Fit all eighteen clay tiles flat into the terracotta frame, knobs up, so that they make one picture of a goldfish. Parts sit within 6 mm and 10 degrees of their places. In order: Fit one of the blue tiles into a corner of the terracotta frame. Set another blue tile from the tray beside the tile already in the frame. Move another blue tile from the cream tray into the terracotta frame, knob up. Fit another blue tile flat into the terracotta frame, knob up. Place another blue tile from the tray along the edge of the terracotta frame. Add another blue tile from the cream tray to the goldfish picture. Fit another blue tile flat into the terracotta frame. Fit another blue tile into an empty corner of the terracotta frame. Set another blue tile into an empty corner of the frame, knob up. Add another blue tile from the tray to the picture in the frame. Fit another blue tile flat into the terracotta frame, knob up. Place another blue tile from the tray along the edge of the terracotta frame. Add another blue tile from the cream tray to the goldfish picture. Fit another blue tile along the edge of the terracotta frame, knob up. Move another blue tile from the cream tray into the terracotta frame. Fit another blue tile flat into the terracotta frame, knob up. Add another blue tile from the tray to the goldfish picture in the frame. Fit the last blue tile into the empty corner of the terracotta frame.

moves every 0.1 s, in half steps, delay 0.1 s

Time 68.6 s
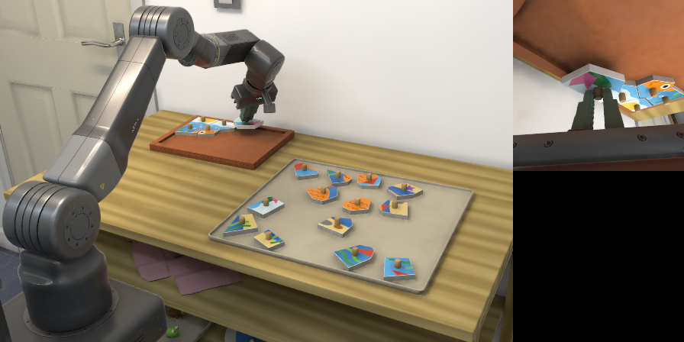C525 R482655661474582551411499455011e448569561

hold
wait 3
R500498497
R502498496
hold
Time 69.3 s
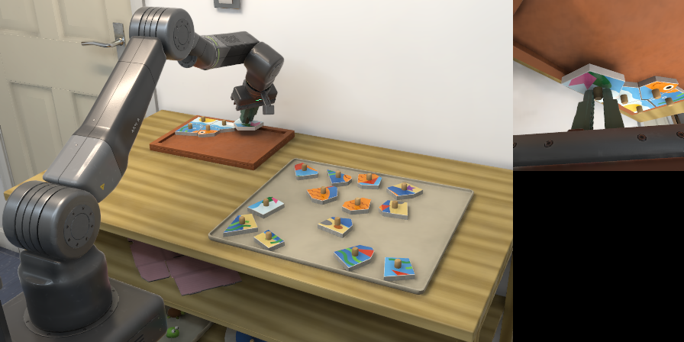C525 R482656661474582551410499456011e447570561

hold
hold
R500500497496500498500
R503500498494500495500
R502502499495500496500
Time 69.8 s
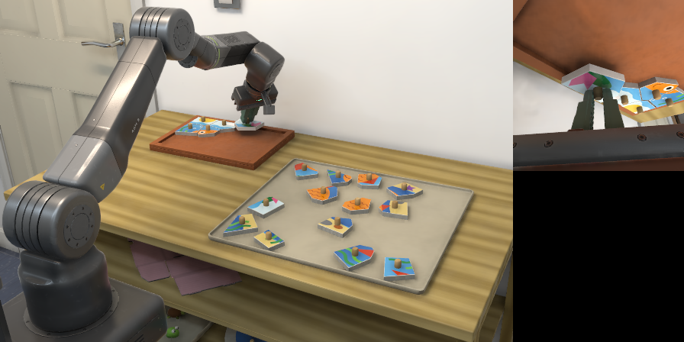C525 R483657661474583550410499456011e447570561

R499504498
R499510498
R499512498
R499514498
